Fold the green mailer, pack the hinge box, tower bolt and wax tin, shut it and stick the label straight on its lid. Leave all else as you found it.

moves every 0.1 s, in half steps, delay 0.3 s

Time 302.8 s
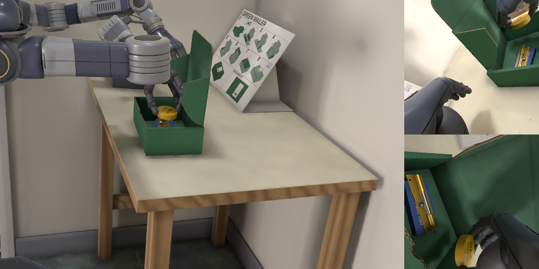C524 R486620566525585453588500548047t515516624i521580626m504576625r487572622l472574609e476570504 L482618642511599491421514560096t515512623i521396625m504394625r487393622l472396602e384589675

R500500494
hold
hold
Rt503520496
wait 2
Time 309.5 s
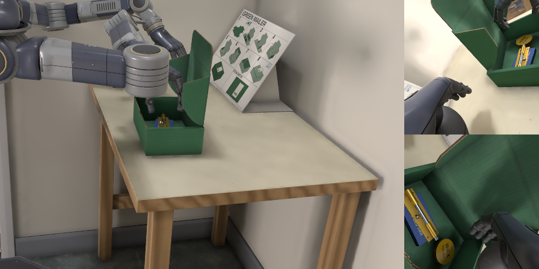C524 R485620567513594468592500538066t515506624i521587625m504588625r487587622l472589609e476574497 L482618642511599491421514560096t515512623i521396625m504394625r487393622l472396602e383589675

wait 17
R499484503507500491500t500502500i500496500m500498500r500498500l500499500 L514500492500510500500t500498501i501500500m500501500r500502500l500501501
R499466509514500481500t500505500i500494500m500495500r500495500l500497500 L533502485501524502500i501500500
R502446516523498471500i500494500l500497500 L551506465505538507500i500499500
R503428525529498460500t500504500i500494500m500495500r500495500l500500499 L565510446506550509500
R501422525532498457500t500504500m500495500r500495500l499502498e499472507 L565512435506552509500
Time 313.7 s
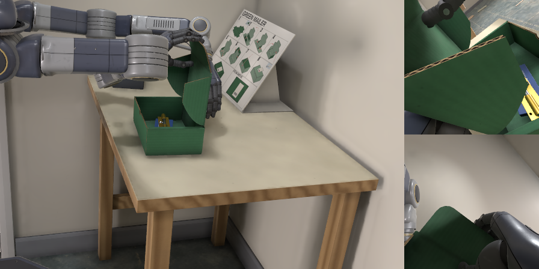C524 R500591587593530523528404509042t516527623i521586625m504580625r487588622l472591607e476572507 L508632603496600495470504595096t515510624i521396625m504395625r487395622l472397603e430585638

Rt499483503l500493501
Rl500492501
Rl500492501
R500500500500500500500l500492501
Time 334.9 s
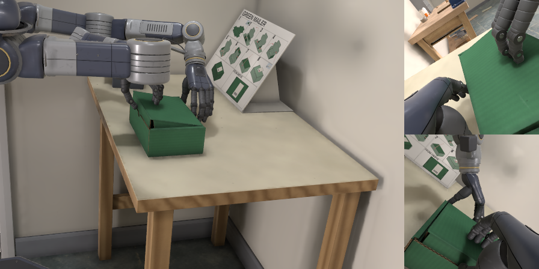C524 R469624581517598506594482530043t515519624i521576625m504578625r488575621l473575609e476573504 L501634599488599492463504593096t515511623i521396625m504395625r487395622l472397603e426589645

R497510499i501501500
R497510499
R497510499498500501500i501501500m500499501
Li500499500
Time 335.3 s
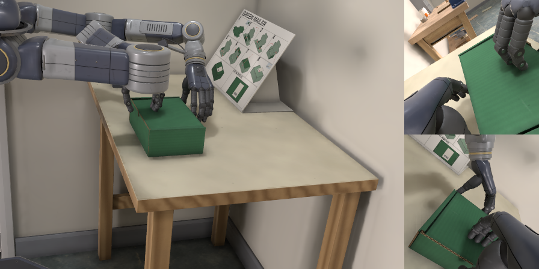C524 R468626581510599504595489531049t515515624i521578625m504579625r488579621l473581609e476575502 L501634599488599492463504593096t515510624i521396625m504395625r487395622l472397603e426589645

Rm500498501 Lt502500500
R497508499t500503500i500499501r500498500l500498500 L498498501
R497500499t500505501i500496501m500490501r500495500l500495500 L501492504502500495500
R497486499t500505500i500495500 L506482510503498492500
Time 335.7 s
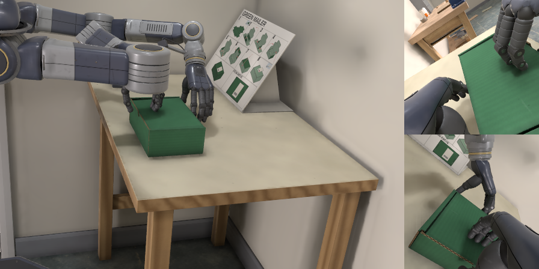C524 R468626581511599504595489531049t515515624i521578625m504579625r488579621l473581609e476575503 L501634599488599492463504593096t515510623i521395625m504395625r487395622l472397603e426589645

R504470494498492501500t500504500i500494500m500495500r500495500l500495500 L506464526504498490500t500501500
R514458488498482501500t500505500i500494500m500497500r500495500l500495500e496474457 L499444541504500490500t499500500
R528464478498466501500i500496500e489478418 L492438544503500490500
R539476469496452501500t500502500i500498500m500498500 L490446539502500495500
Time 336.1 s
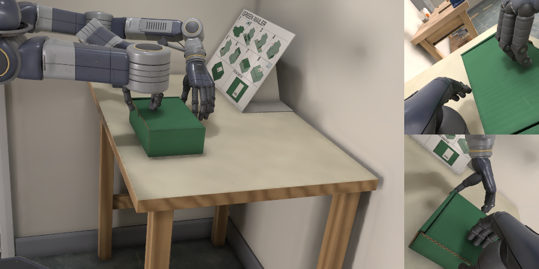C524 R469623581510599503594490533037t515520624i521573625m504571626r488574621l473576609e476574501 L502630602493600494463503593096t516511623i521395625m504395625r487395622l472397603e425587647

R545482463497444503500t500502500 L493466525
R549484461497440503500t500501500 L496486510
R552486462496440501500 L499496503499500498500
R551486465496440501500 L498498501
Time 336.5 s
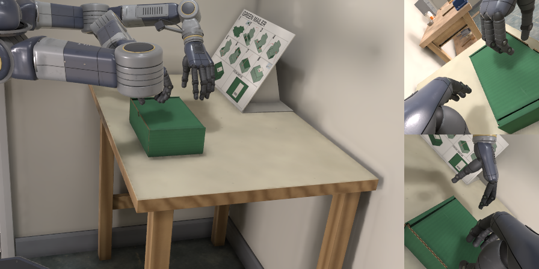C524 R478616574506600504574493567031t515524625i521570626m504570626r488570621l473572609e472572479 L501618611498600495463503593096t515510624i521395625m504395625r487395622l472397603e422582651

R549486465496440501500
R550486463496440500500e488524481
R548486464496438501500e497526499
R547486466496438501500e509524516
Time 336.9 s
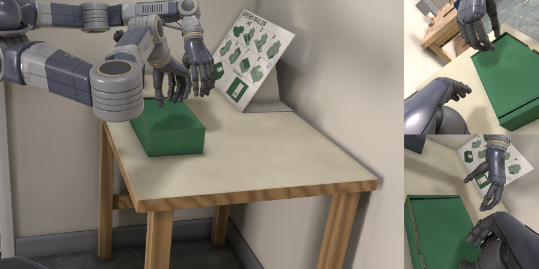C524 R488614567503600503543496590031t515524625i521570626m504570626r488570621l473572609e465577465 L501618611498600495463504593096t515510624i521395625m504395625r487395622l472397603e421582652

R545488467496440501500e520510533
R545486467496442500500e523502542 Le504496499
R536486473497452499500e520494539
R522492480498466501500
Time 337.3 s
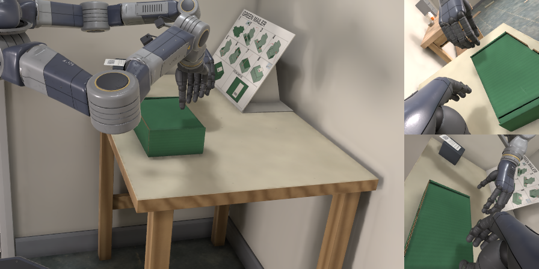C524 R499611558500600501498499600031t515524625i521570626m504570626r488570621l473572609e466581467 L501619611498600495463504593096t515510624i521395625m504395625r487395622l472397603e421583652

R511496489498482501500
hold
hold
R498498501499500498500
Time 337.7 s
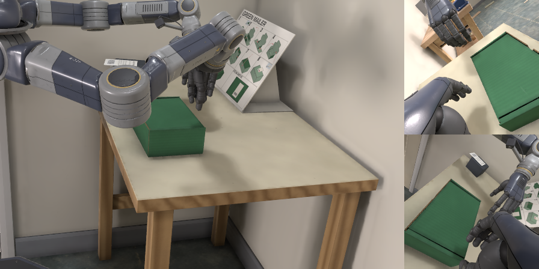C524 R505609554499600500472499596031t515524625i521570626m504570626r488570621l473572609e469580473 L501618611498600495463504593096t515510624i521395625m504395625r487395622l472397603e421581652

B494496500
B482488500
B470481500
L491492488502500499500 B465479500
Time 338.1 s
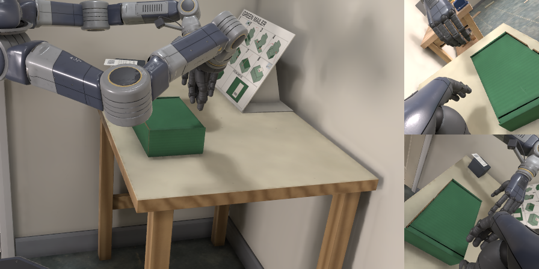C524 R505609553500600500471500596031t515524625i521570626m504570626r488570621l473572609e469580473 L501619611498600495463504593096t515510624i521395625m504395625r487395622l472397603e421581651

B469481500
B482488500
hold
hold
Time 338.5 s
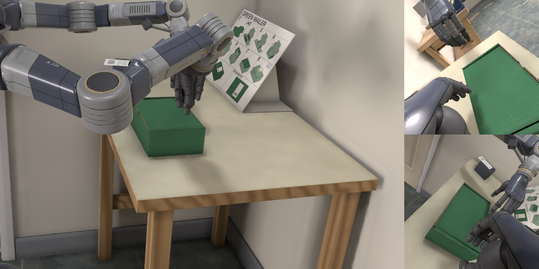C524 R493608538501600501471500596031t515524625i521570626m504570626r488570621l473572609e458580460 L489617595499600496463503593096t515510624i521395625m504395625r487395622l472397603e411581639

hold
hold
hold
hold
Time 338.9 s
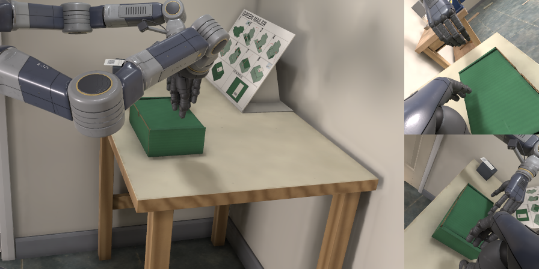C524 R495610540499600499471500596031t515524625i521570626m504570626r488570621l473572609e458580460 L491619598498600495463504593096t515510624i521395625m504395625r487395622l472397603e410581637

hold
hold
hold
L496498500
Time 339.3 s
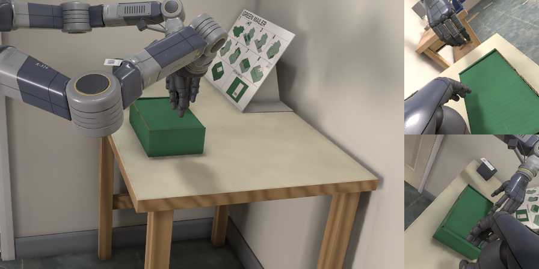C524 R494609539500600500471500596031t515524625i521570626m504570626r488570621l473572609e458580459 L490618596498600495463504593096t515510624i521395625m504395625r487395622l472397603e410581637

L488498507499496498500t500489501i500511501m500509500r500508500l500504502
L476498520497488493500t500485501i500514501m500512500r500511500l500507504
L457498539495478487500i500513500m500512500r500511500
L435496558493468481500t499490500i500510500m500512500r500511500l500506503
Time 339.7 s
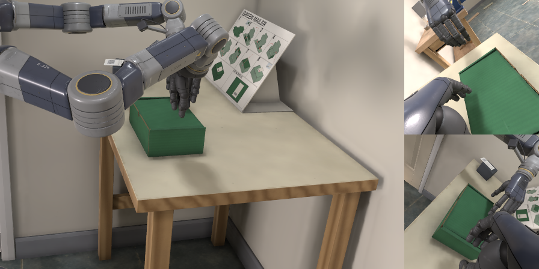C524 R494609539500600500471500596031t515524625i521570626m504570626r488570621l473572609e458580459 L489618598499600495461504592089t515505624i521402626m504400625r487400622l472399604e409581639

L420494571491460478500t499489500i500511500m500512500r500511500l501508503e363544576
L413494573490456476500t500487500i500512500m500512500r500511500l501509502e348544561
L410496572488456475500t500489500i500511500m500512500r500512500l500510502e343552537
L412496572488456475500t500491500i500512500m500512500r500512500l500513500e347556511
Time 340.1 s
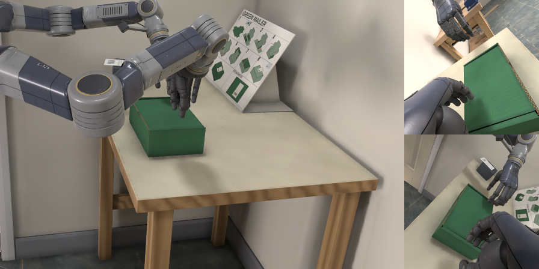C524 R494609539500600500471500596031t515524625i521570626m504570626r488570621l473572609e458580459 L478618609514599492442515580063t515492625i521415626m504413625r487412622l472406608e386589655

L413496573490456476500t500491500i500512500m500512500r500512500l500512500e351558488
L413496573490456476500t500491500i500506500m500505500r500507500l500511500e355562465
L413496573490456476500t500497500i500504500m500505500r500506500l500505500e366566444
L415496573490456476500t500496500m500503500r500504500l500505500e378566426
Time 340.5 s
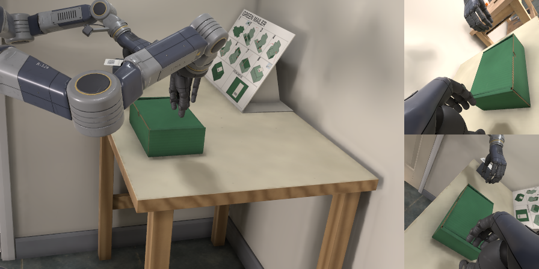C524 R494609539500600500471500596031t515524625i521570626m504570626r488570621l473572609e458580459 L457617628538592493422536551032t515478625i521431626m504430625r487428622l473424609e350602658

L423498565491460478500t500497499i500504499l500504500e401560419
L437498553493468481500t500498500i500501500l500502500e432548426
L448498542494474485500l500502500e454540434
L454498540495476487500e491568419
